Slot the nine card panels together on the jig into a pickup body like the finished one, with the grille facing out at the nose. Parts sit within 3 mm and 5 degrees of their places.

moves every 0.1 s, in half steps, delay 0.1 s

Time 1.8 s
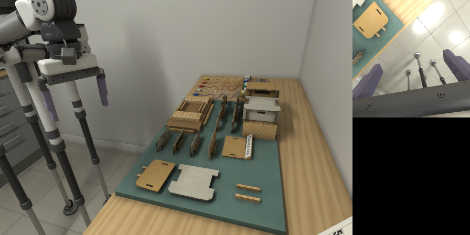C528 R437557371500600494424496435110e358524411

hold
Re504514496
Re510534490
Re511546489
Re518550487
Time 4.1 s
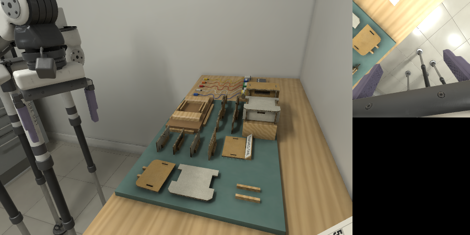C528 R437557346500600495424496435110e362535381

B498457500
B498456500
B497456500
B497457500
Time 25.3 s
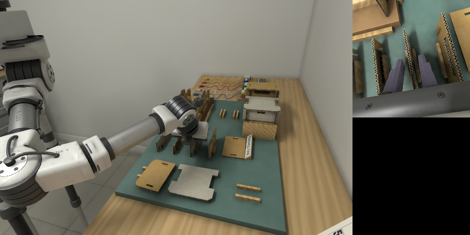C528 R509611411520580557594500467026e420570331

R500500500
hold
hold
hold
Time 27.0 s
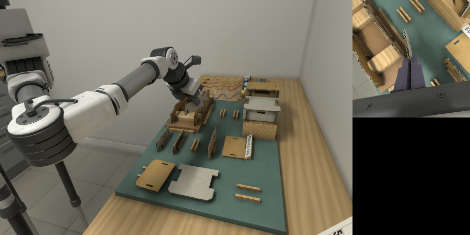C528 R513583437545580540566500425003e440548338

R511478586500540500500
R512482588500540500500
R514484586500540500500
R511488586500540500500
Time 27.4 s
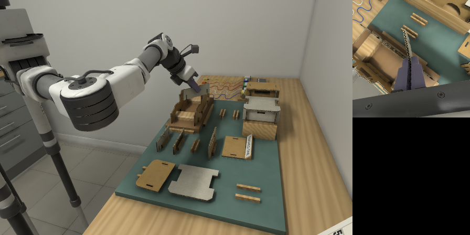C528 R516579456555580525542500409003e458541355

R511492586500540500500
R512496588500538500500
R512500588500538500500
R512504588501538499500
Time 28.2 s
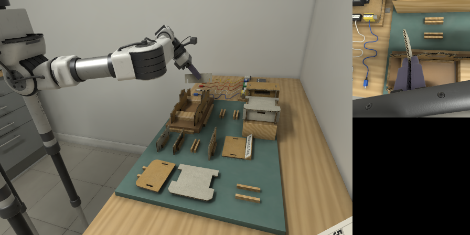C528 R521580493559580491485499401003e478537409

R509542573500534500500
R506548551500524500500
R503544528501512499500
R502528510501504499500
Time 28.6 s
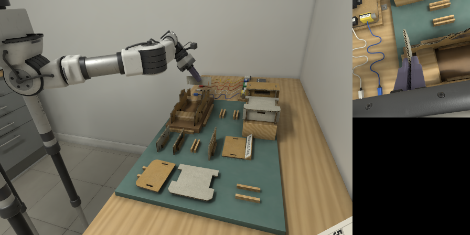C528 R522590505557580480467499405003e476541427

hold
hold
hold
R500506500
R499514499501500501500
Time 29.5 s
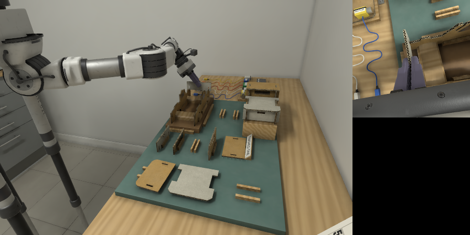C528 R522596505556580480467500406003e476545427

R500534500
R500532500
R500522500
R500512500
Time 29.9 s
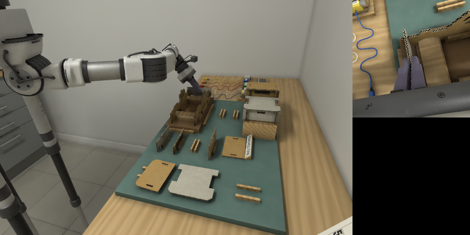C528 R522603505557580480467500406003e476548428

hold
R499504501
hold
hold
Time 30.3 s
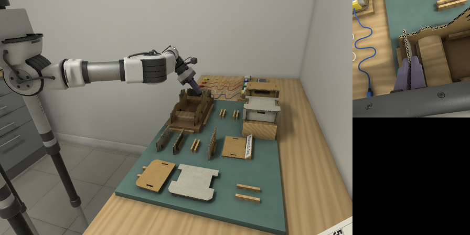C528 R522604505557580480467500406003e476549428

R500502500501500501515
hold
hold
hold
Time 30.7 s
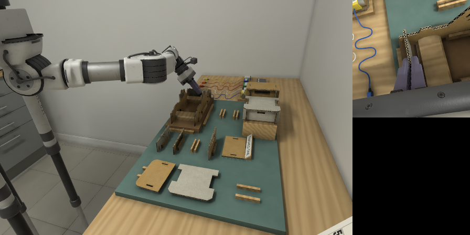C528 R522604505557580480467501406003e476549428

hold
hold
hold
hold
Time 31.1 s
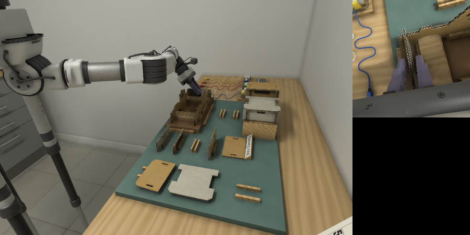C528 R522604505557580481467501406018e476549427

R500472500
R499444499500498500500
R497420492500486500500
R493410482500476500508
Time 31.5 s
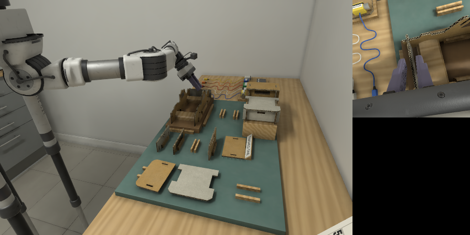C528 R522594504557580483471501404018e477543425

R487416468500468500500
R478432454499464501500
R471450438500462503500
R467466428500460503500
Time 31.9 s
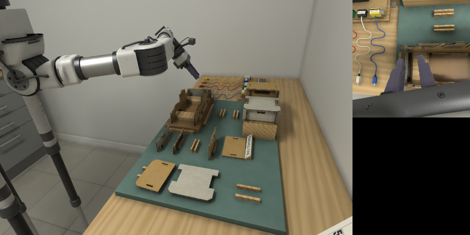C528 R518579495559580498496501400026e477535406

R464482423500460503500
R462492421499462501500
R462502421499462501500
R462508421500462503500
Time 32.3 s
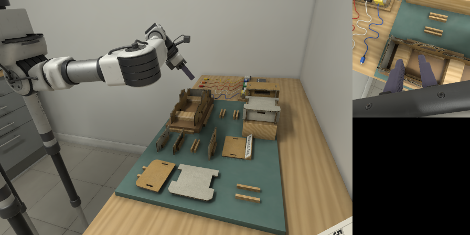C528 R509576479557581515525500403026e472536380

R462514421500462503500
R462518421500462503500
R461520423499462501500
R462522424499462501500
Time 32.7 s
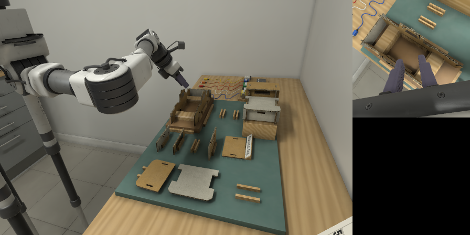C528 R501579462550581530551500414026e459541356

R462526424499462501500
R464530426500462503500
R464532426500460503500
R464532426499460501500
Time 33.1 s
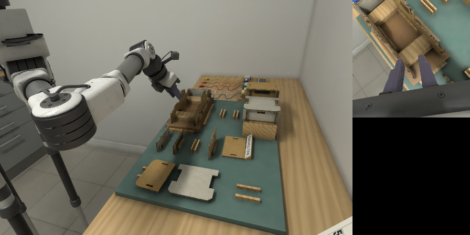C528 R493585446539582543573501432026e439548337

R464534426499462501500
R462538427499462501500
R464542428499460501500e412536467
R467544431497462500500e422536477
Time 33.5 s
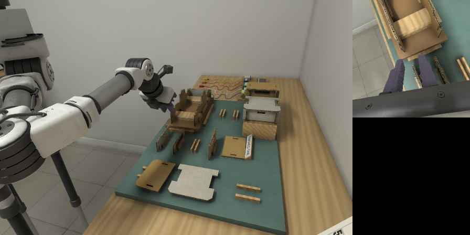C528 R485593430525582551589501455026e418555327

R472540445497474500500
R481534462499486501500
R490522479
hold
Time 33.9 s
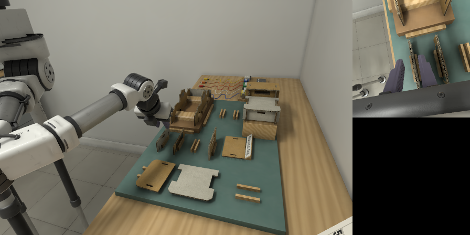C528 R481600421518583553594501467026e408560325

hold
hold
R500524500
R501548499
R501550499
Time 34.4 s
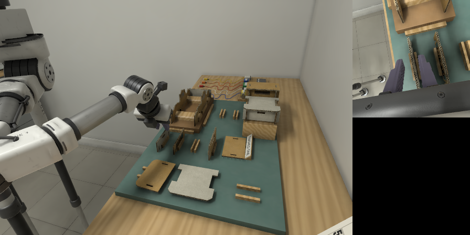C528 R480604421518583553594501467026e407562325

R500538500
R499520501
hold
R500500500
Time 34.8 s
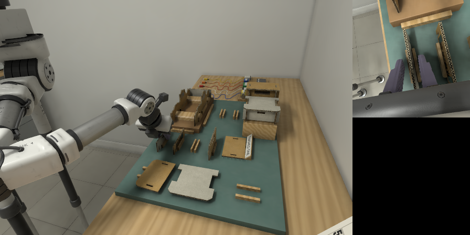C528 R480610421518583553594501466026e407564326

R500500500500500500474
hold
hold
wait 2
R500500500
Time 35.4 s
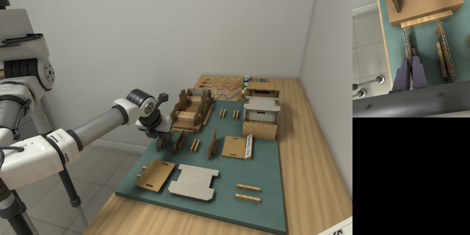C528 R481610421518583553594501466004e407564326

hold
hold
R500480500
R500462500500502500500
R501456501500514500500
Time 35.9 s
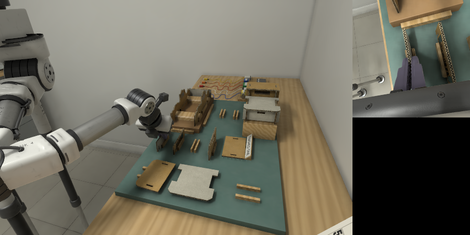C528 R481608421518583553594501466004e407562325

R504460504500528500500
R507466507499536499500
R509470508500538497500
R511472511501538499500
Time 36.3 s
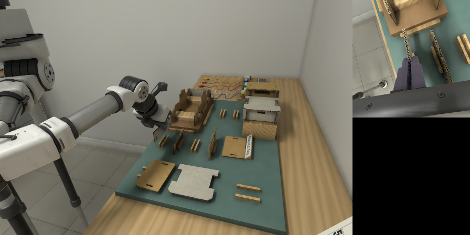C528 R482600422529583548585501448004e408558325

R513474513500536500500
R514478514500536500500
R516480515500538500500
R516482518500538500500
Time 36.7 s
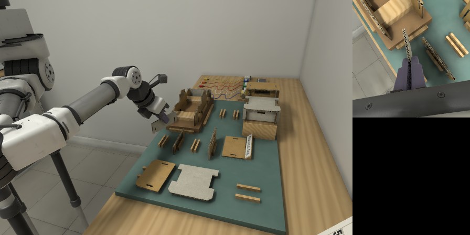C528 R484594425541583539568500427004e415555326

R517482517500538500500
R519484518500538500500
R517486520500538500500
R519488521499538499500
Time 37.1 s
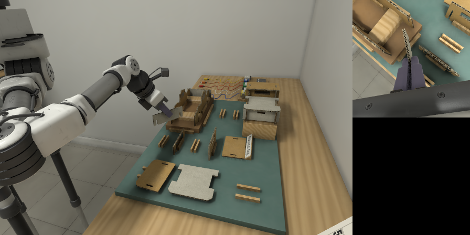C528 R488591429550583526545501411004e428553331

R519490521499538499500
R520490522501538499500
R520492522501538499500
R521494521500538500500
